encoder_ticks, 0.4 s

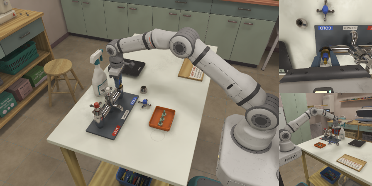R joints 11 56 60 0 65 -15, 749 -131 117, 0 -1 -100, -8 100 -1, 30. Torso joints 580. Base. Camera 279 728 900, 28 -70 -66, -93 -36 -1
2170,2680,2730,2044,2784,1874,30,580,0,0,2048

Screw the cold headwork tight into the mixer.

2171,2681,2727,2049,2782,2430,21,580,0,0,2048
